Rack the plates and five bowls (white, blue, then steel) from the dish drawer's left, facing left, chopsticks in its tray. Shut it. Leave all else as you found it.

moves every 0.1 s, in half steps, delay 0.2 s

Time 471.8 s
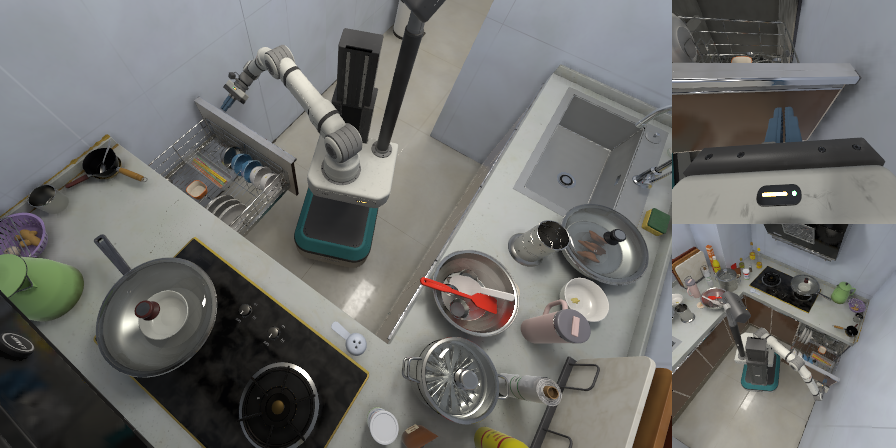C566 R372793529437547438426485565004e454705509

R471506461
R468502458
R460500443
R445502426
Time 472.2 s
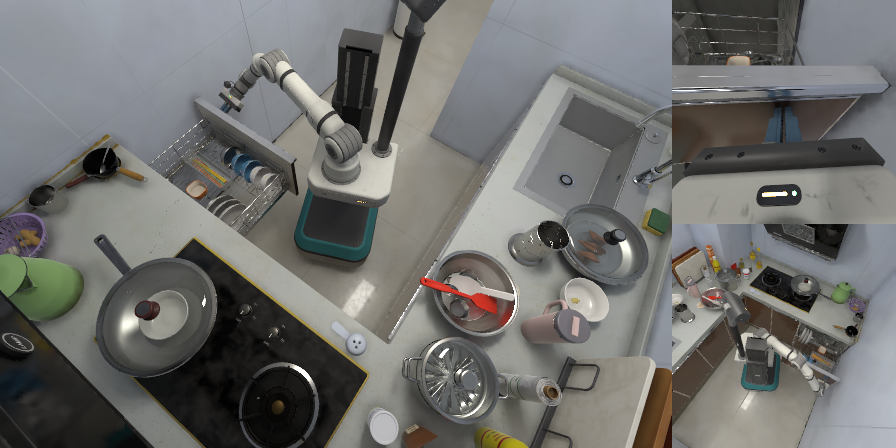C566 R365795521436547439426484566004e450704506

R439502414
R439502414
R439500416
R440500417
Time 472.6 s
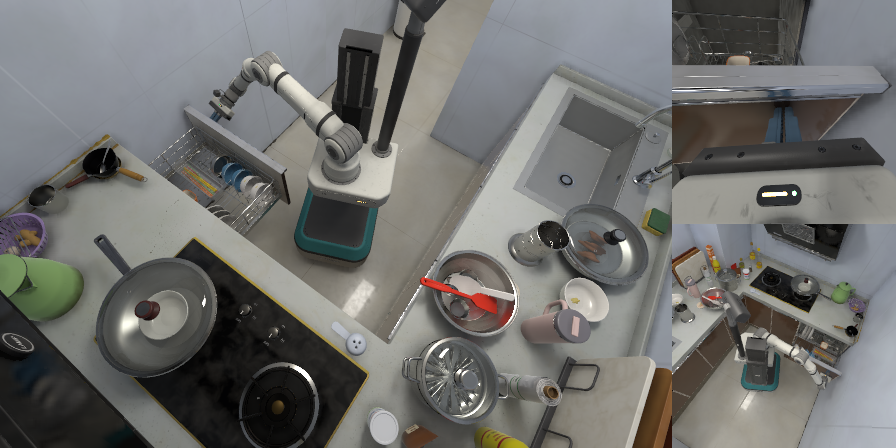C566 R355795506436547439426484566004e442702497

R441500415
R440500417
R439500416
R441500415
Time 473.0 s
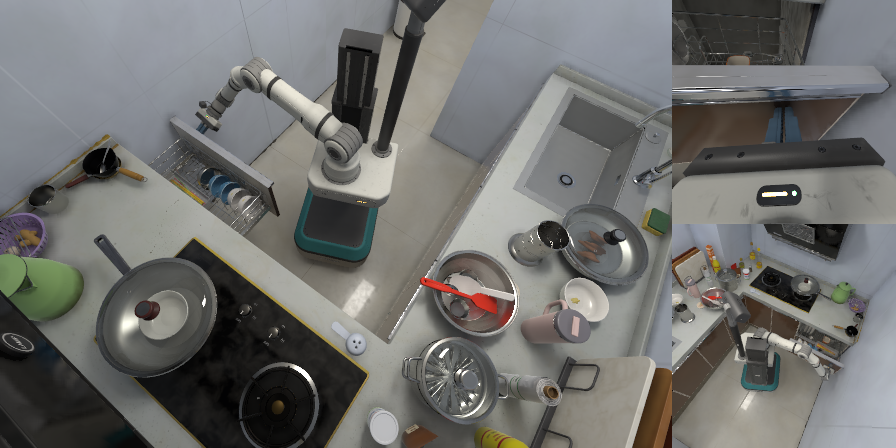C566 R342795489436547439426484566004e434701487

R440500417
R440500417
R440500417
R440500417
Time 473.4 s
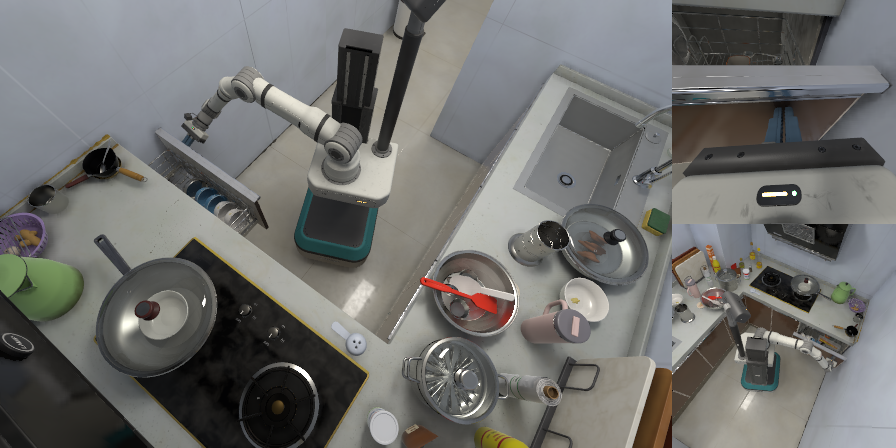C566 R327795469436547439426484566004e427703476

R442500418
R443500420
R449500427
R457500439
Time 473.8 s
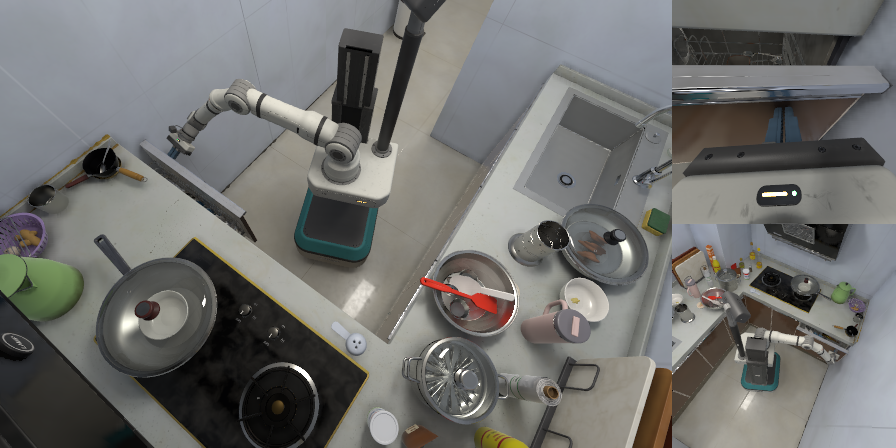C566 R316795454436547440426484566003e422708465

R467500455
R477500468
R482498477498500499500
R484498478
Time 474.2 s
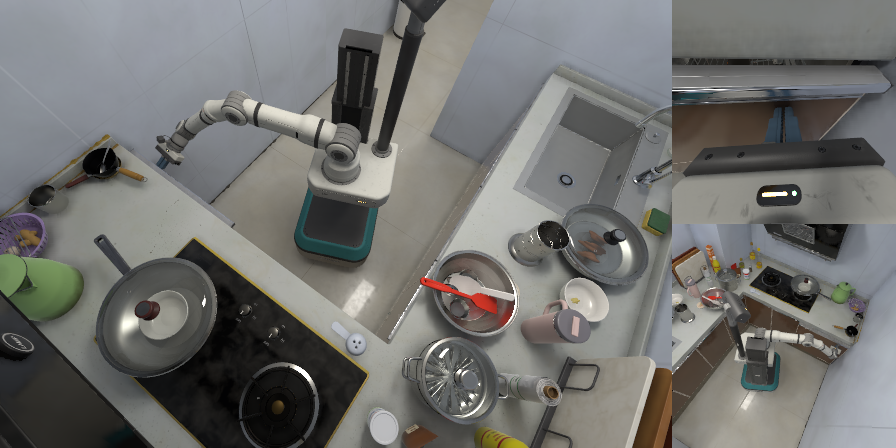C566 R309795443436547439426484566004e419712459

R484498478
R484498478
R486500483
R488500484
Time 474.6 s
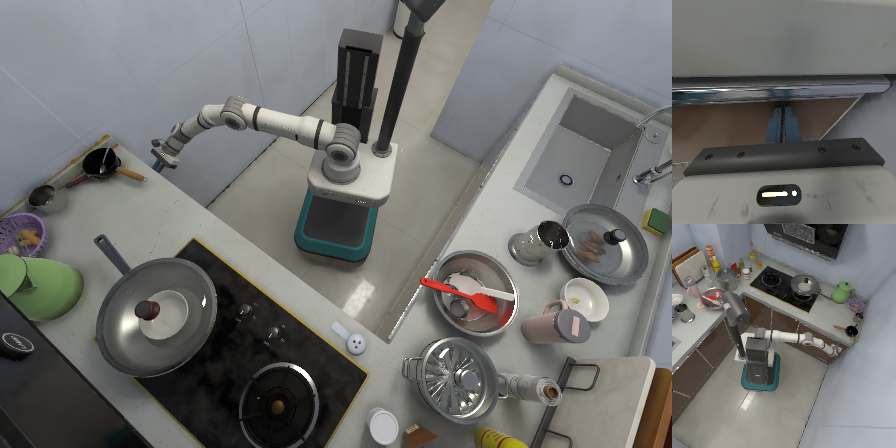C566 R306795439436547439426485566004e418715456

R493500490
R496500494
hold
hold
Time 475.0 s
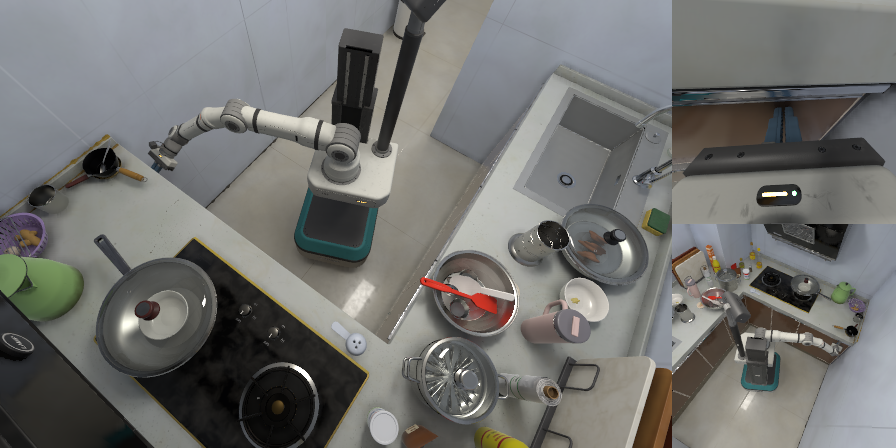C566 R304795437436547439426485566004e418717455

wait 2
R504494506499500502511
R513488519499500502532
R529480539500500500500
R538474552500500500540
R541470560500500500540
R543470561500500500540
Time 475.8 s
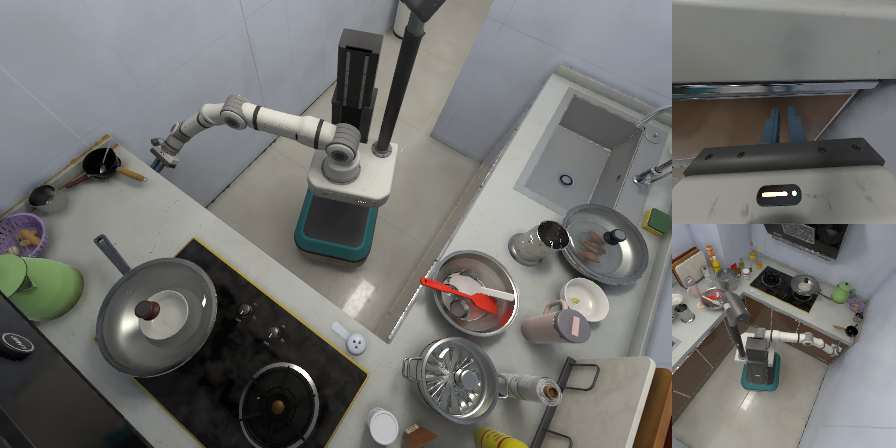C566 R308792442436547439426485566020e420709459

R544470559500500500540
R544472559500500500540
R540472557501500498540
R538474554501500498540
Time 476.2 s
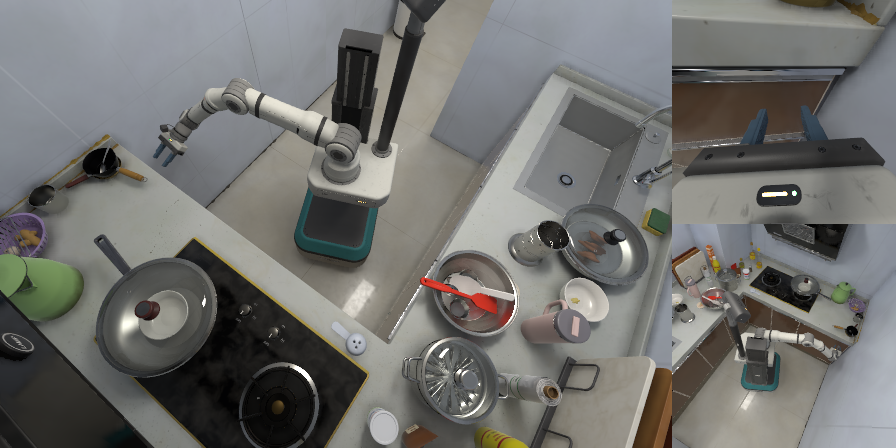C566 R318786455436546439426484566056e425699467

R531480540500498500540
R521486527
R511494514
hold
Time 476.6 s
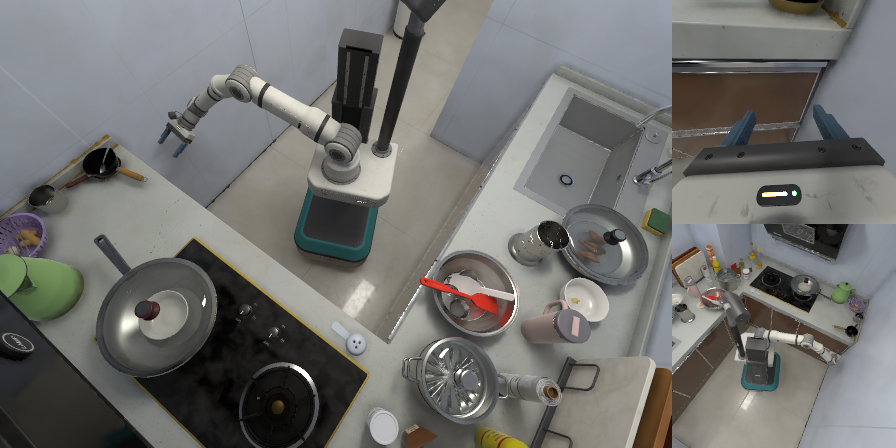C566 R325781465436547439426485566092e428693472

R500500500
hold
hold
hold
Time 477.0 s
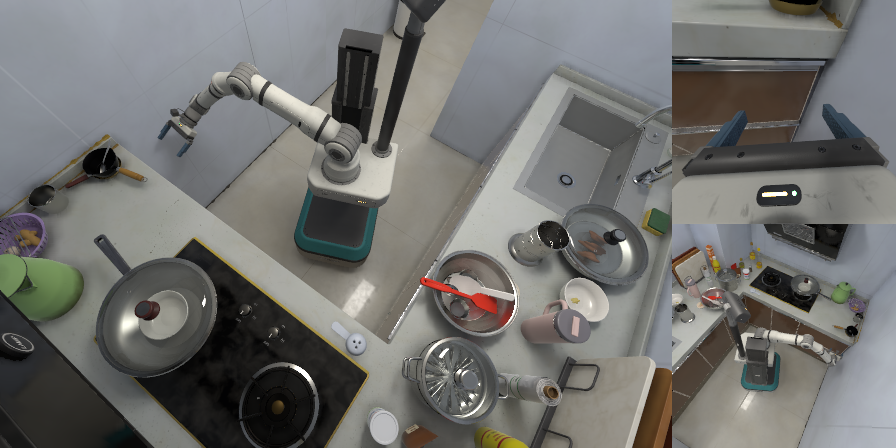C566 R326780467436547439426485565110e429693472

hold
hold
hold
hold
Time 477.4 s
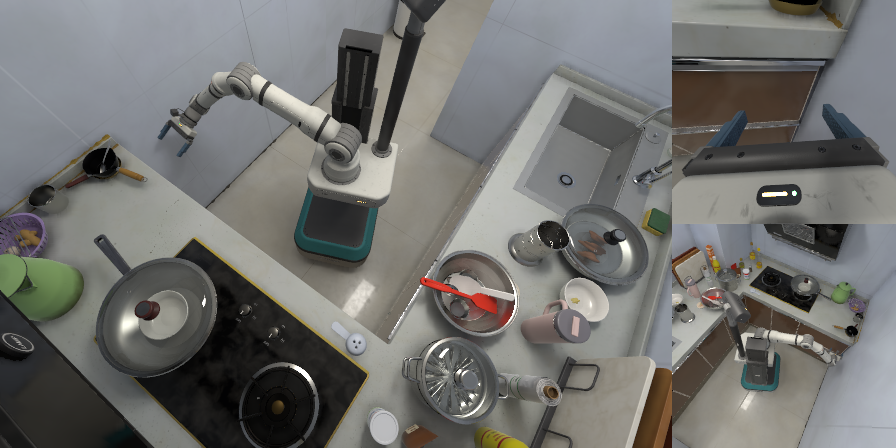C566 R326780467436547439426485565110e429693472

hold
hold
hold
hold
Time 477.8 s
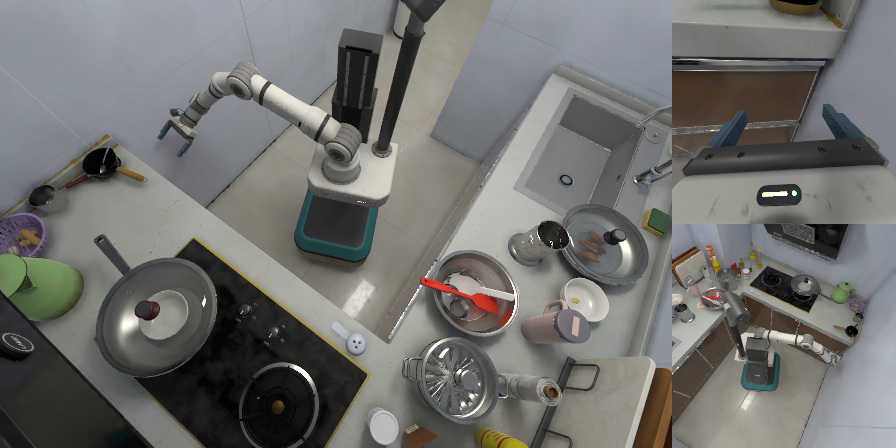C566 R326780467436547439426485565110e429693472

done
